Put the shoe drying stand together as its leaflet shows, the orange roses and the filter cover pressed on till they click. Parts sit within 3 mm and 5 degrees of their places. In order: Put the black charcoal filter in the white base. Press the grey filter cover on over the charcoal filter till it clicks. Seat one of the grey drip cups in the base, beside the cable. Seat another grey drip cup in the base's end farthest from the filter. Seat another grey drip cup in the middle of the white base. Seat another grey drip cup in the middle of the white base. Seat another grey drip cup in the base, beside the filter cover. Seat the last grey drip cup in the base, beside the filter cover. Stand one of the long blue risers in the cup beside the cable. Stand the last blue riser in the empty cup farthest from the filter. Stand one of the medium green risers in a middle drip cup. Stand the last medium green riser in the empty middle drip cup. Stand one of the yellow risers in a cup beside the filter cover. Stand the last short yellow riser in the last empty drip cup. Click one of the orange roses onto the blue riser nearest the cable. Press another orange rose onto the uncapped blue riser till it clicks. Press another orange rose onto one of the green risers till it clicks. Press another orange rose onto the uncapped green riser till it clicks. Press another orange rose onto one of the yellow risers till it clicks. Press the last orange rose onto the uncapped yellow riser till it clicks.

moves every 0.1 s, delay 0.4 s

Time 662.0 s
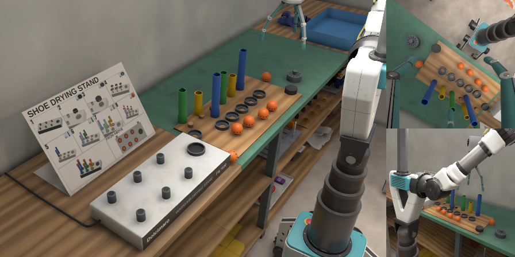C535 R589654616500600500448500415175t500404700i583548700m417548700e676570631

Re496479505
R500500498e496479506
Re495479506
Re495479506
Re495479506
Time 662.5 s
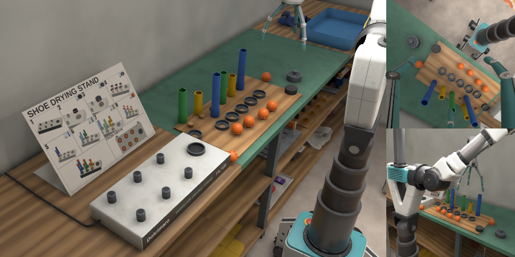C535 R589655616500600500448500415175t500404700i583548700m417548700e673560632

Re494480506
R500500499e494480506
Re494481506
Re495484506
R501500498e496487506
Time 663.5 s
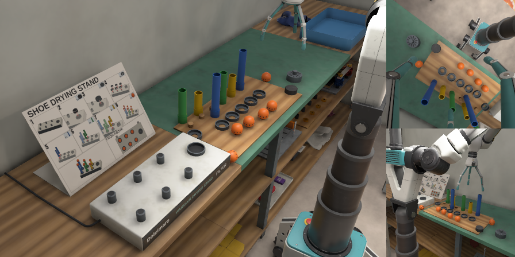C535 R589654616500600500448500415175t500404700i583548700m417548700e666543635

hold
hold
hold
R502503500t500505500i495497500m505497500
R503507501t500511500i491495500m509495500
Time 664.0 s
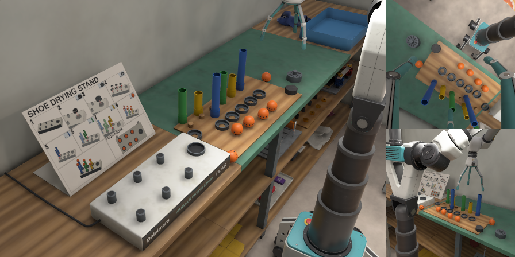C535 R589654616500600500448500415175t500404700i583548700m417548700e665541636

Rt500512500i490494500m510494500
Rt500511500i491495500m509495500
Rt500511500i490495500m510495500
Rt500511500i491495500m509495500
Rt500511500i491494500m509494500
Rt500511500i491494500m509494500
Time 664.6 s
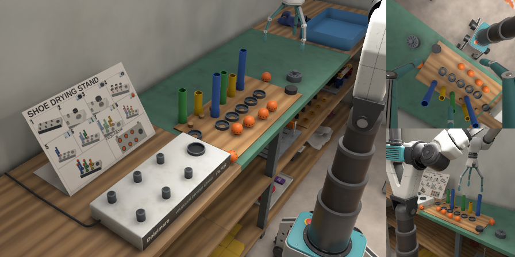C535 R589656616500600500448500415152t500418700i571541700m429541700e665541636

Rt500511500i490494500m510494500
Rt500511500i490495500m510495500
R500501497t500511500i490495500m510495500
Rt500511500i490494500m510494500
Rt500510500i490494500m510494500
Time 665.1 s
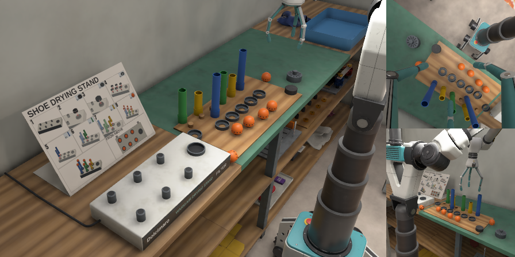C535 R589656616500600500448500415116t500436700i556532700m444532700e665541636

Rt500509499i489494499m511494499
Rt500501500i499500500m501500500
Rt500505499i494497499m506497499
Rt500499500i502501500m498501500
R501500499
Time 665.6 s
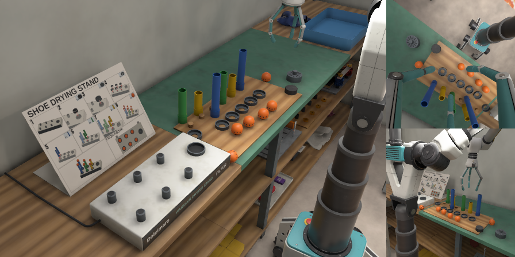C535 R589656616500600500448500415080t500454700i540523700m460523700e665541636

R502500502
R504500507501500501500
R507500514502500501500
R511500521503500502500e524506502
R515500527503499502500e530507501
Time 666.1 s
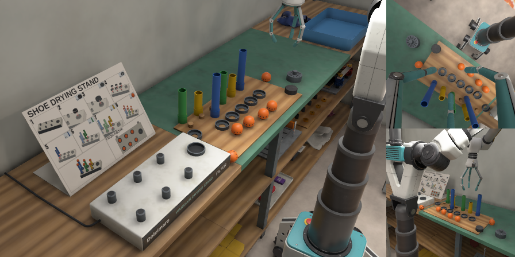C535 R590656616500600500448500415079t500454699i540523699m460523699e665541636

R519501532503499502500e536510502
R524503537503498502500e540514502
R528505540503498502500e544518502
R531509540503497502500
R534513538503496501500
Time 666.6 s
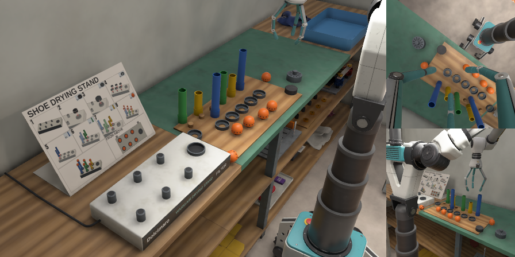C535 R594656625498600502448501414080t500454699i540523699m460523699e674543637

R535519535502495501500
R535524531501493501500e545538504
R533530526500491501500e542542504
R530536520500489500500e538548506
R526541513499487500500e531553507
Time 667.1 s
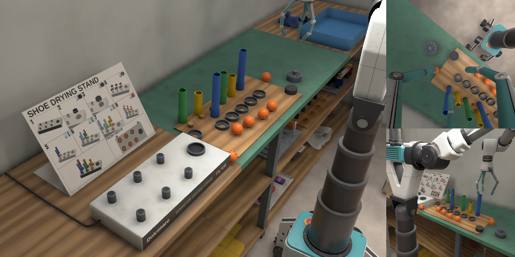C535 R607660642495600505452502412080t500454699i540523699m460523699e692553638

R520545506499484499500e527554508
R514548499498482499500e519556509
R508550493498480499500e510556510
R501550489498478499500e503554511
R496548485499476499500e496550511
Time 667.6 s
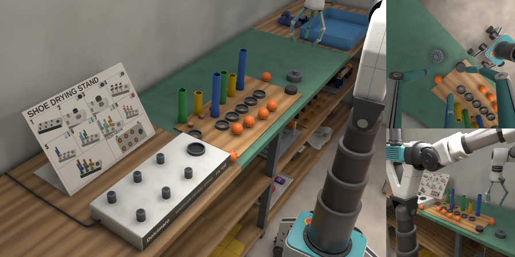C535 R619674650492600503467500406080t500454699i540523699m460523699e708572640

R491545482499475499500e491545511
R488542481500474499500e485541512
R485539481500474498500
R484534482501474498500
R484530483502476498500e478527511
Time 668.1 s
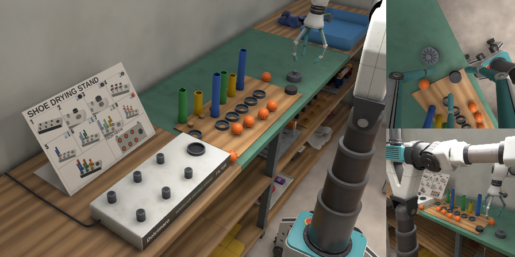C535 R620694646493600497497497400080t500454699i540523699m460523699e709595644

R485526484503477499500e477519510
R485521486503479499500
R487517489503481499500
R489514491503483498500
R491511493503487498500e486506505
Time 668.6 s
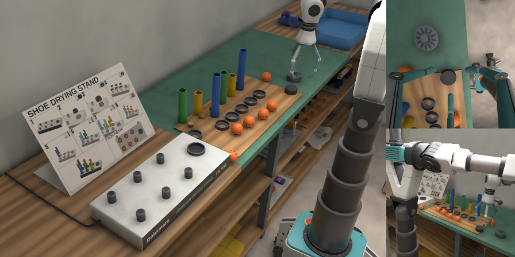C535 R614708640497600496532497405080t500454699i540523699m460523699e700609649

R493508494502490499500e489501504
Re494499502
R498503498501497500500
hold
hold
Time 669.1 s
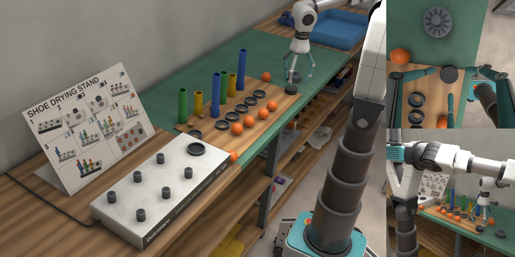C535 R609714637500600499553500415080t500454699i540523699m460523699e692613652

hold
R500508499t500505500i496497500m504497500
R500517500500499500500
R500522500t500505500i496497500m504497500
R500521500t500505500i496498500m504498500
R500513499t500505500i496498500m504498500
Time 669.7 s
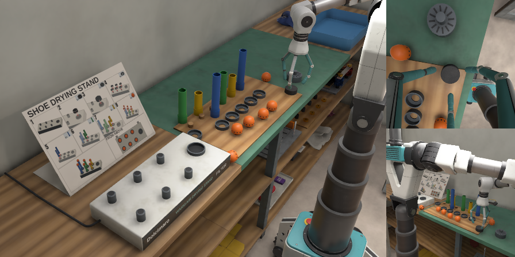C535 R609714637500600500555500417080t500454699i540523699m460523699e691613652

Rt500505500i496498500m504498500
Rt500505500i496498500m504498500
R501501498t500505500i496498500m504498500
Rt500505500i496498500m504498500
Rt500505500i496498500m504498500
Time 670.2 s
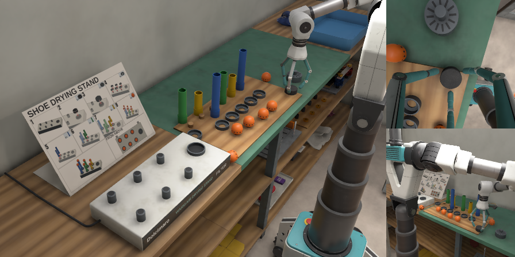C535 R608721637500600500556500417063t500463699i533519699m466519699e689616653

Rt500505500i496498500m504498500
Rt500499500i496498500m504497500
Rt500503499i496497499m504497499
Rt500508498i490494497m511494497
Rt500515496i484491495m517491495
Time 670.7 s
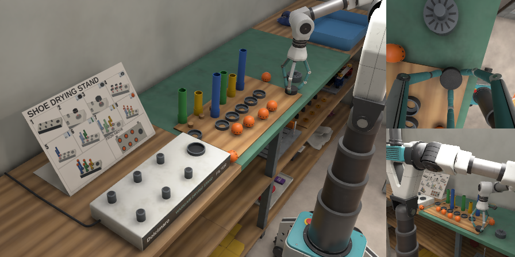C535 R609722637500600500556500417050t500471699i528516699m472517700e689616653

Rt500515496i483491495m517490495
hold
Rt500513497i483490495m517489495
Rt500512497
hold
hold
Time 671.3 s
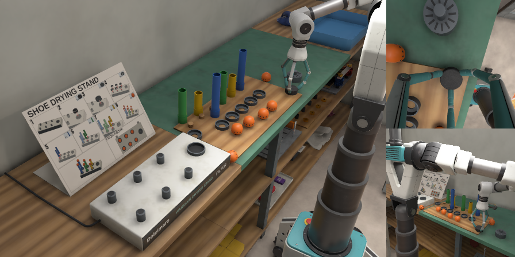C535 R609722637500600500556500417047t500472698i527515699m473516699e689616653

R500489499
R500477499
R500461499
R500453498
R500455498
R500464498
R501478499
R500489499
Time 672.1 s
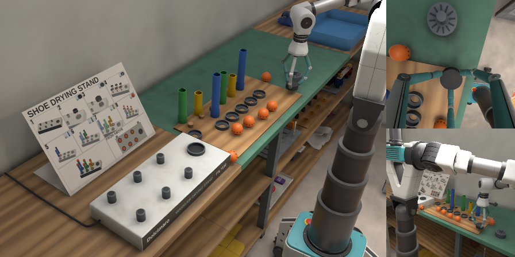C535 R608711637500600500556500417047t500472698i527515699m473516699e692612652

hold
hold
hold
B500501501
B498509507
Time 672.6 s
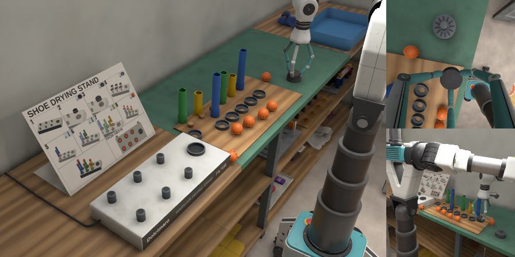C535 R608702637500600500556500417047t500472698i527515699m473516699e693610652

B493524518
R499499496500500500500 B489539529
R497497491 B486548535
B486548535
B488541530
B493525520
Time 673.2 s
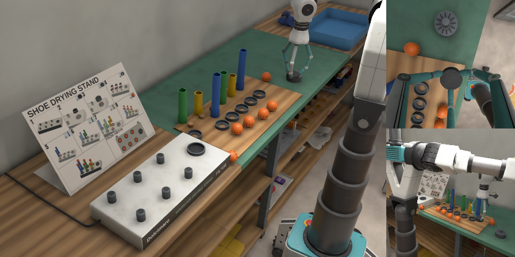C535 R604703632500600499558500419047t500472698i527515699m473516699e684610646

B497509511
Rt500512498i482491495 B501503512
B504509524
B506519539
B507528553
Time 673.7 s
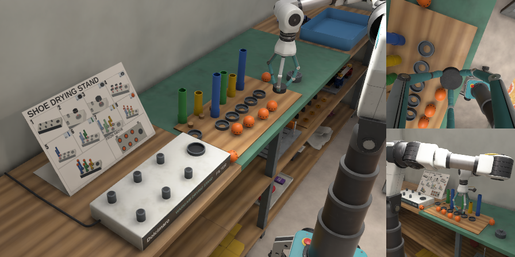C535 R585701603500600501566500425047t500472698i527515699m473516699e669610632

B508534563
B509537571
B509538575
B509537577
B509535575
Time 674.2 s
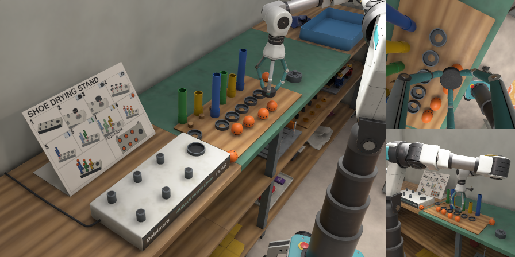C535 R568703595500600499575499434047t500472699i526516699m473516699e640610628

B508532569
B507528560
B506523549
B505517536
B503510521
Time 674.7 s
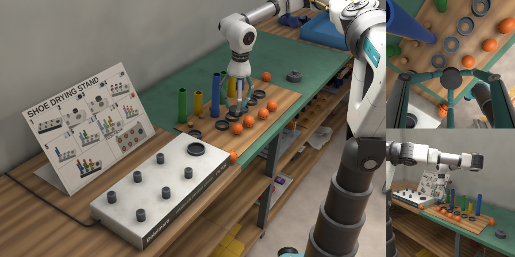C535 R531702555500600500590500456047t500472699i526516699m473516699e594610609

hold
hold
Ri484490495
hold
hold
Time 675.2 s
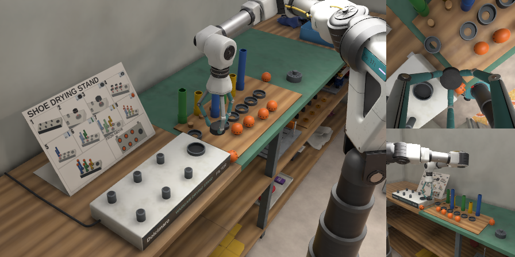C535 R518702534500600500595500469047t500472699i526516699m473516699e576610598

hold
hold
hold
hold
hold
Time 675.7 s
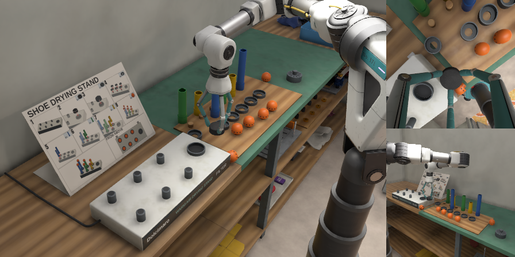C535 R518702535500600500595500469047t500472699i526515699m473516699e576610599

R501491498
R499483496
R491481489
R482487480500501500500
R471496468
R464503460500501499500
